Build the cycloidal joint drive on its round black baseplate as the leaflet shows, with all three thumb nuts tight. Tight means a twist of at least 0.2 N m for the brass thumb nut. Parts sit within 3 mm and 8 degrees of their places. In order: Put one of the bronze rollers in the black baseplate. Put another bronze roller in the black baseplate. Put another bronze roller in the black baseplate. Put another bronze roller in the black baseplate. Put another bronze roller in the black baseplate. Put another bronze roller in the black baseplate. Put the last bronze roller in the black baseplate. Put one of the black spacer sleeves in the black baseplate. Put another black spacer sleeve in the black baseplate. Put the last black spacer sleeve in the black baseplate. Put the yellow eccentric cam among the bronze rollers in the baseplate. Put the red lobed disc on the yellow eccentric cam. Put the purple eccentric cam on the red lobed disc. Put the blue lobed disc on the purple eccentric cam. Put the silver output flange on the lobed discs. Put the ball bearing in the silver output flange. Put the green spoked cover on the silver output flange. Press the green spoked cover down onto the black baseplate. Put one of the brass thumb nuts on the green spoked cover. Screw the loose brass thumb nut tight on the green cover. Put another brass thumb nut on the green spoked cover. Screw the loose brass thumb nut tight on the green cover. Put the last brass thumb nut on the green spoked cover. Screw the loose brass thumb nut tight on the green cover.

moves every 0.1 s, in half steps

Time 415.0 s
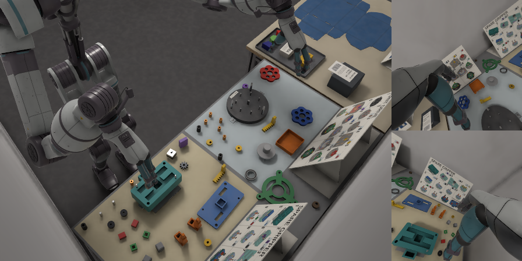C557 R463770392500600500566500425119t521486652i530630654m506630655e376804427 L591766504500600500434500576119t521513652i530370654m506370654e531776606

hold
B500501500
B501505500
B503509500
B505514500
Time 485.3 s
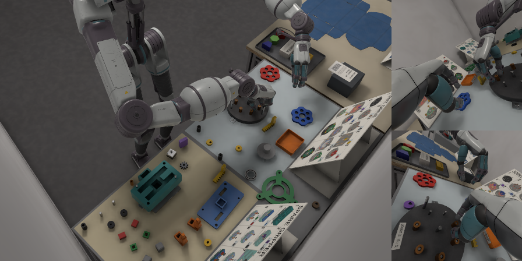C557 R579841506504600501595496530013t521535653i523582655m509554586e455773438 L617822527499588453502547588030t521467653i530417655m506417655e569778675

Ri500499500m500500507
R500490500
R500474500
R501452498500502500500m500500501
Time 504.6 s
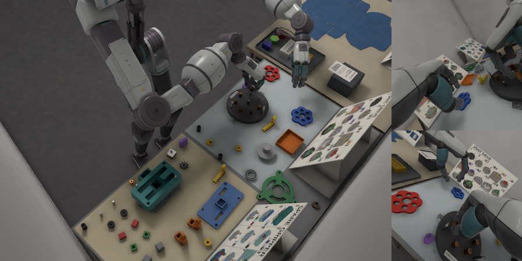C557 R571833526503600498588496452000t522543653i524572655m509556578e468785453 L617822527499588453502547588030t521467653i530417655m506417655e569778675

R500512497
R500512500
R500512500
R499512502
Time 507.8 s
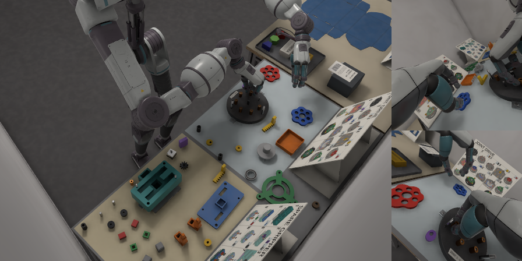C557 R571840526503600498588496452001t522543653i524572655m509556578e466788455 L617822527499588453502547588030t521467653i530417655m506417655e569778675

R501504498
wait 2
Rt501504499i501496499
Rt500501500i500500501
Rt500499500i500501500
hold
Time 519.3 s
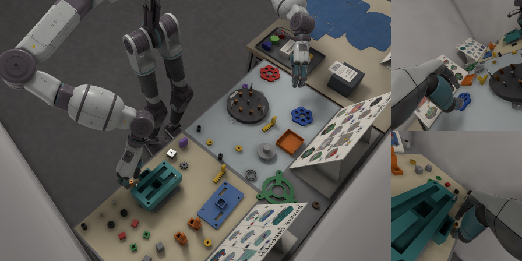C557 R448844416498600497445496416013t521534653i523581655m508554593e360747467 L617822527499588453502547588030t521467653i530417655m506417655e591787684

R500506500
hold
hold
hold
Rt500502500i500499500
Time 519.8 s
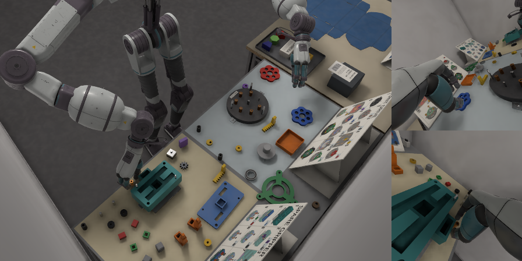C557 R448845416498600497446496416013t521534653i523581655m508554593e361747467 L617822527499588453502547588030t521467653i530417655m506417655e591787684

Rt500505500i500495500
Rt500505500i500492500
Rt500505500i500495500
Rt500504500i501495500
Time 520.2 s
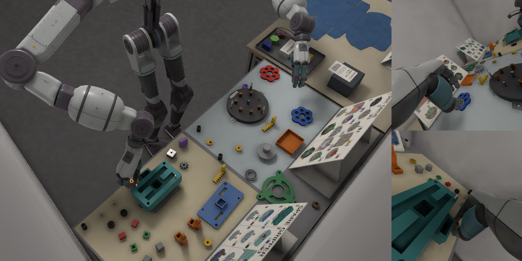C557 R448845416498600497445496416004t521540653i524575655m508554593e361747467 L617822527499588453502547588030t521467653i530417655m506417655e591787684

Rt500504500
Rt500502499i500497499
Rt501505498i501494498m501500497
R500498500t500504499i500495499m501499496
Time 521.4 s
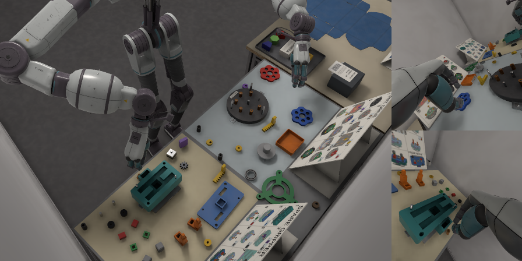C557 R457825424499600496464496407000t522547652i525568654m509555583e357740468 L617822527499588453502547588030t521467653i530417655m506417655e591787684

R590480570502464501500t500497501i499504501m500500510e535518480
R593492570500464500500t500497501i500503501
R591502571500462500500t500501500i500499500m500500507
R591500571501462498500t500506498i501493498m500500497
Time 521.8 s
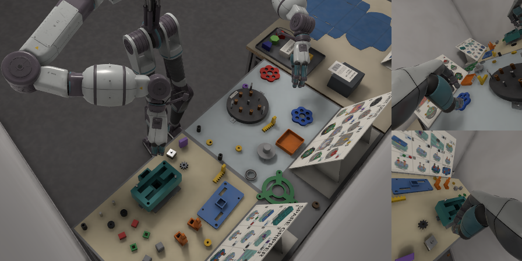C557 R476822438499600496490495401000t522545652i525569654m509554592e365746464 L617822527499588453502547588030t521467653i530417655m506417655e591787684

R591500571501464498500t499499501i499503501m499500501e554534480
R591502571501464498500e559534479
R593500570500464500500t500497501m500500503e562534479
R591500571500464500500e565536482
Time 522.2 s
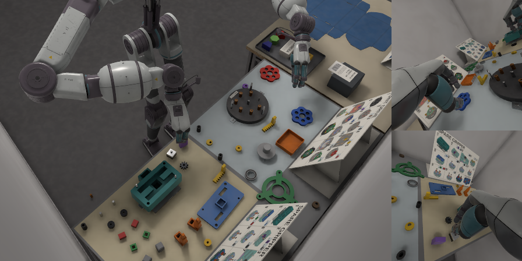C557 R498822455500600496519496402000t521545653i524572655m508554593e378754459 L617822527499588453502547588030t521467653i530417655m506417655e591787684

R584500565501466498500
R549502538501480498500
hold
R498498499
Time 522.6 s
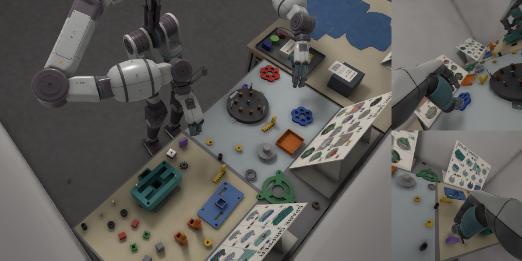C557 R506822462501600496531496405000t521545653i524572655m509554593e386758457 L617822527499588453502547588030t521467653i530417655m506417655e591787684

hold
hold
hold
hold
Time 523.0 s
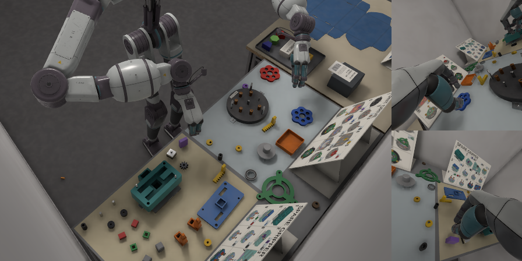C557 R506822462501600496531496405000t521545653i524572655m509554593e386758457 L617822527499588453502547588030t521467653i530417655m506417655e591787684

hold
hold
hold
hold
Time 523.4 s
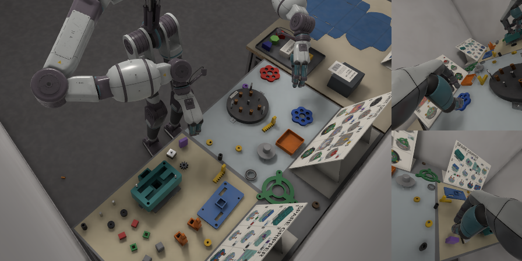C557 R506822462501600496531496405000t521545653i524572655m509554593e386758457 L617822527499588453502547588030t521467653i530417655m506417655e591787684

hold
R494490492t500498501i500501500
R485482480t500494501i500505500
R471484466500502500500t500492500i499508499
R459494452500504500500t500492500i499508500
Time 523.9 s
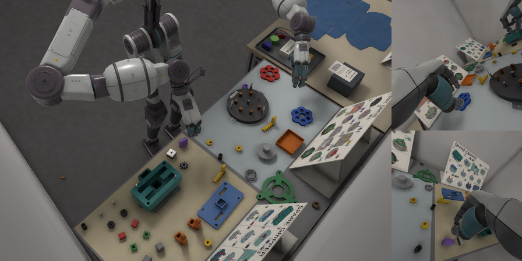C557 R504820459501600496531496405003t521541654i524575655m509554593e382755458 L617822527499588453502547588030t521467653i530417655m506417655e591787684

R448498438500504500500i499505500
R440498429502504501500
R434500423503506500500e432448522
R430500418501506498500e435446524
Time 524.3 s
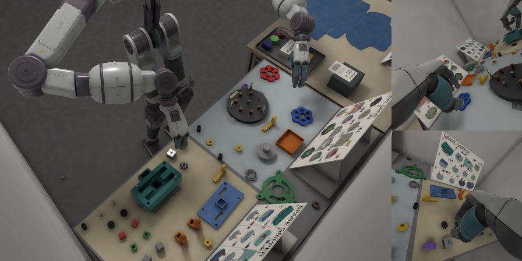C557 R491819444500600497527497404012t521535653i523581655m509554593e369747462 L617822527499588453502547588030t521467653i530417655m506417655e591787684

R430498415501506498500
R430500415
R432500417500504500500
R430498415500506500500
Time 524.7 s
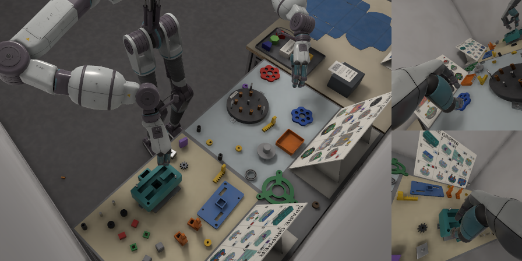C557 R477819426500600498524498403012t521535653i523581655m509554593e358738467 L617822527499588453502547588030t521467653i530417655m506417655e591787684

R430498418501506498500
R430498418501506498500
R430498418500504500500
R432500417500504500500
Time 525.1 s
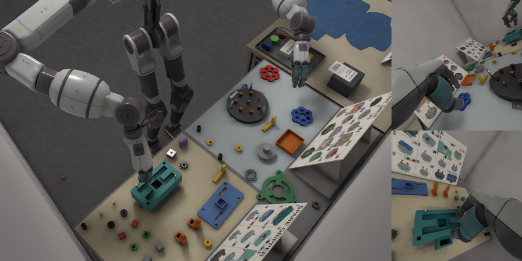C557 R462819409500600499520499402012t521535653i523581655m509554593e351732472 L617822527499588453502547588030t521467653i530417655m506417655e591787684

R436500423500504500500
R444500432500506500500
R454498446
R465498458500502500500
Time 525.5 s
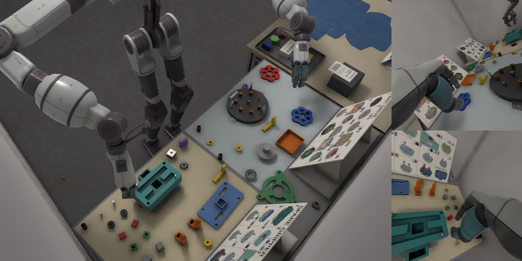C557 R450819395500600500517500401012t521535653i523581655m509554593e348729474 L617822527499588453502547588030t521467653i530417655m506417655e591787684

R479498475500502500500
hold
hold
hold
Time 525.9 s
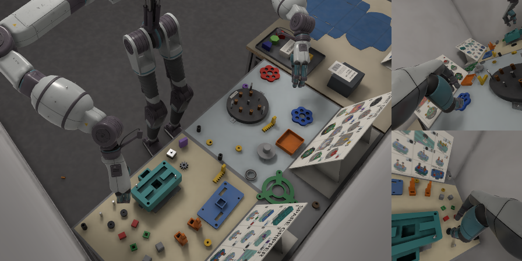C557 R447819391500600500516500401012t521535653i523581655m509554593e347729474 L617822527499588453502547588030t521467653i530417655m506417655e591787684

hold
hold
R500502500
hold
hold
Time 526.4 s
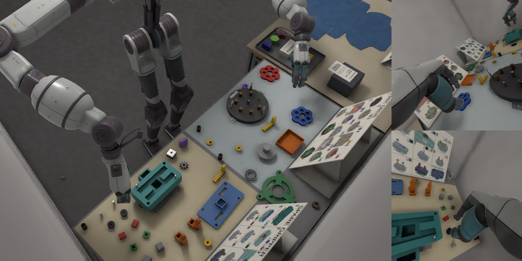C557 R447819392500600500516500401012t521535653i523581655m509554593e347729474 L617822527499588453502547588030t521467653i530417655m506417655e591787684

hold
R489500517
R479500534500502500500
R468500551
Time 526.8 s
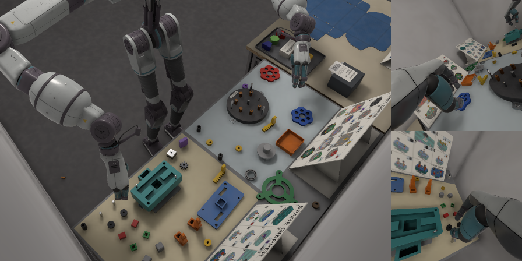C557 R445819395500600500516500401012t521535653i523581655m509554593e345727476 L617822527499588453502547588030t521467653i530417655m506417655e591787684

R460500563500504500500
R451500574500504500500
R446502586500504500500
R443502590502504501500e458450551
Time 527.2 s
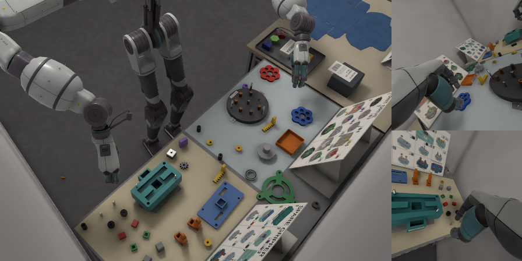C557 R434819412500600499513499401012t521535653i523581655m509554593e337717484 L617822527499588453502547588030t521467653i530417655m506417655e591787684

R440500593503504500500
R440500593503506500500
R440502593
R443508593502504501500
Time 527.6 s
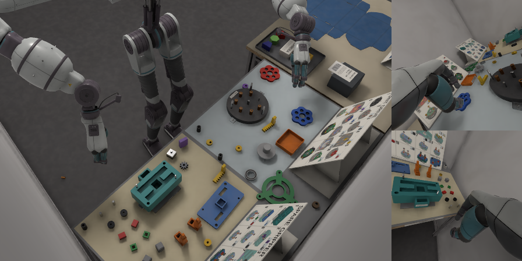C557 R422820432500600499510499400012t521535654i523581655m509554593e329706496 L617822527499588452502548588030t521467653i530417655m506417655e591787684

R441516592502506501500
R444530586503506500500e481470541
R445546582503506500500
R448560574
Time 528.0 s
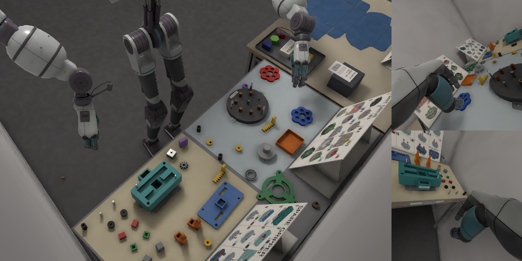C557 R410826450500600499505499400012t521535654i523581655m509554593e324698504 L617822527499588452502548588030t521467653i530417655m506417655e591787684

R452570567502504501500
R462570557502504501500
R467566548500504500500
R472554539500504500500
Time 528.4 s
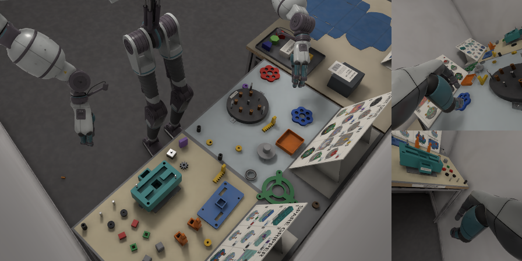C557 R403839460500600499503499400013t521535654i523581655m509554593e325701503 L617822527499588453502547588030t521467653i530417655m506417655e591787684

R479542532
R489524517
hold
R500500500
hold
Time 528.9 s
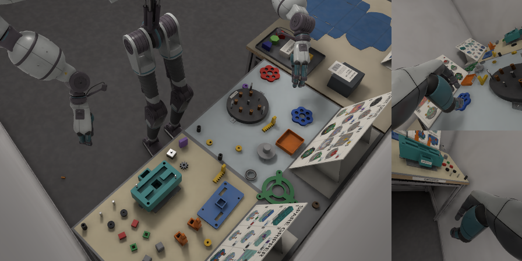C557 R400845464500600499502499400013t521535654i523581655m509554593e325703502 L617822527499588453502547588030t521467653i530417655m506417655e591787684

hold
hold
hold
R500498500
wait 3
B497500500
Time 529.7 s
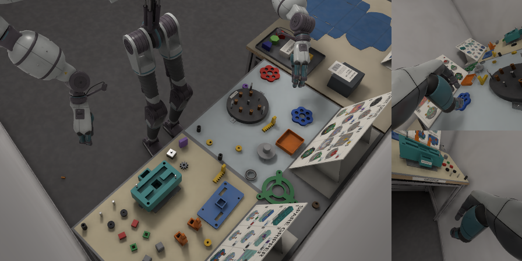C557 R400844465500600500502500400013t521535654i523581655m509554593e325703502 L617822527499588453502547588030t521467653i530417655m506417655e591787684

B490500500
B479500500
B467500500
B457500501
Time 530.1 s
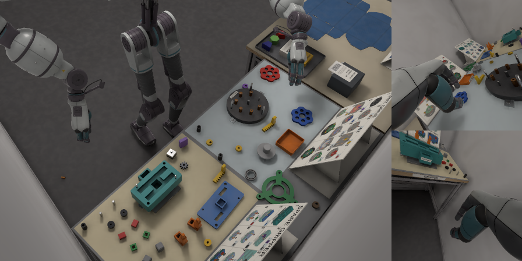C557 R396845470500600500502500400013t521535654i523581655m509554593e320703508 L613822532499588453501547588030t521467653i530417655m506417655e586787690

B448500501
B441500501
B435500500
B432500501
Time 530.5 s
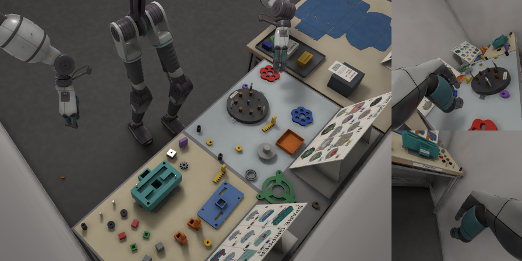C557 R382844485500600500502500400013t521535654i523581655m509554593e305703525 L599822548499588453501547588030t521467653i530417655m506417655e570787709

B431500501
B431500501
B434500500
B439500501
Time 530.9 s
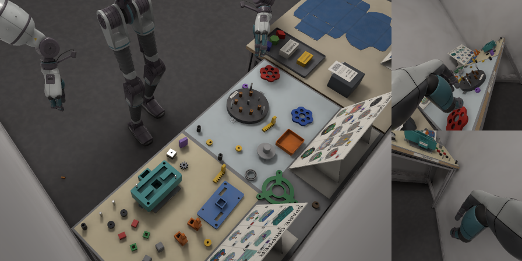C557 R361844510500600499502499400013t521535654i523581655m509554593e286703547 L578821573500588452501548588030t521467653i530417655m506417655e551787731

B445500501
B453500501
B462500500
B473500500
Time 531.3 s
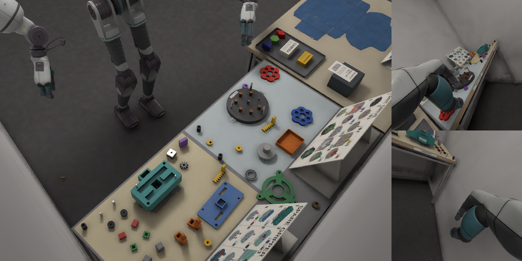C557 R349844524500600499503499400013t521535654i523581655m509554593e273703562 L565821588500588452501548588030t521467653i530417655m506417655e538787746

B484500500
hold
hold
hold
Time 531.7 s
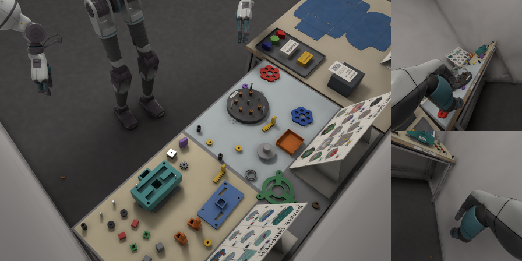C557 R345844528500600499503499400013t521535654i523581655m509554593e270703565 L562822592500588452501548588030t521467653i530417655m506417655e535787749

hold
hold
hold
hold
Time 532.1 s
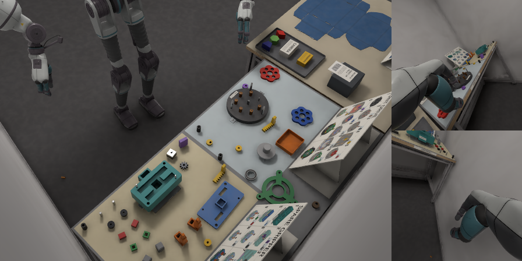C557 R345844528500600500503500400013t521535654i523581655m509554593e270703565 L562822592500588453501547588030t521467653i530417655m506417655e535787749

hold
hold
hold
hold
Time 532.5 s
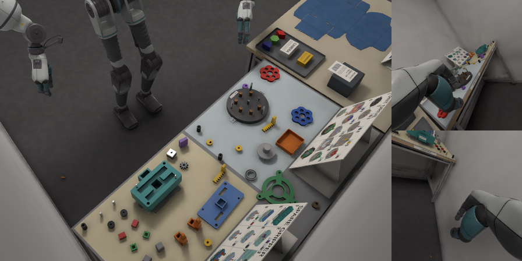C557 R346844528500600500503500400013t521535654i523581655m509554593e270703565 L562822592500588453501547588030t521467653i530417655m506417655e535787749

L500498500
R499504502 L500498500
R499508502 L500498500
R499510502e510500488 Le506502502
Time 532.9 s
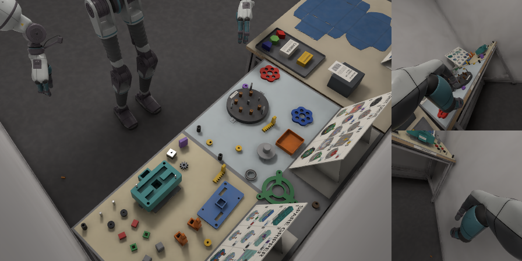C557 R345845528500600500503500400013t521535654i523581655m509554593e270703565 L562821592500588453501547588030t521467653i530417655m506417655e535787749

R500512500502500501500e514500486
R500514500e514502486 L500502500
R501512498e512504489 Le509504502
R499518502e513506487 Le509506502
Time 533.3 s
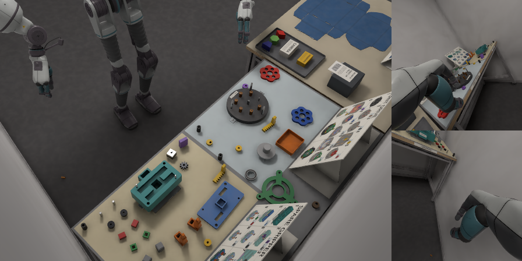C557 R345848528499600500503500400013t521535654i523581655m509554593e273703562 L562821592500588453501547588030t521467653i530417655m506417655e537788750

R499522502e516510484 Le510510503
R500522500e514512486 L501494498e513508503
R500524500e514514486 Le513508503
R500528500e516516484 Le513512503
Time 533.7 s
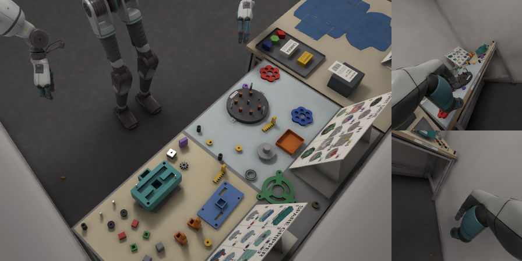C557 R345853529499600501503501400013t521535654i523581655m509554593e276706558 L562821592500588453501547588030t521467653i530417655m506417655e539790750

R500530500500500500500e517518486 Le513514503
R500532500e517520486 Le515516504
R501532498e517522486 Le515516504
R501534498e517524486 Le516518503
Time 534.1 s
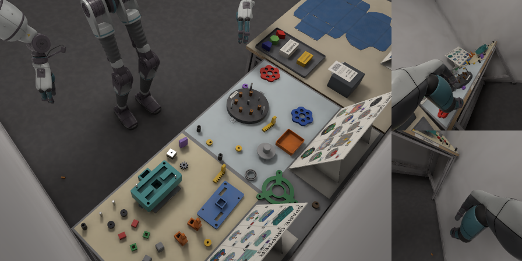C557 R345859529499600501503501400013t521535654i523581655m509554593e280710555 L562821592500588453501547588030t521467653i530417655m506417655e542793751

R501536498e516528487 Le516518503
R500538500e515530489 L500500500e516518503
R500538500e515532489 Le516520503
R500540500e515534489 Le516522503
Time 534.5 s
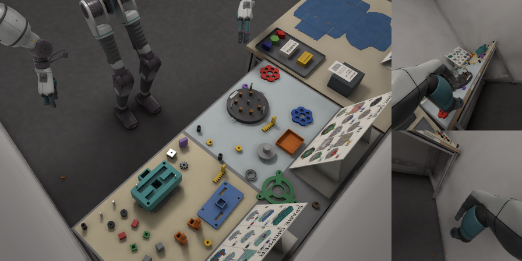C557 R345866529499600501503501400013t521535654i523581655m509554593e283716552 L562821592500588453501547588030t521467653i530417655m506417655e546797751

R500542500e513536487 Le516522503
R500544500e512538489 Le514520502
R501544498e510540488 Le514520502
R501546498e510542488 Le514520502
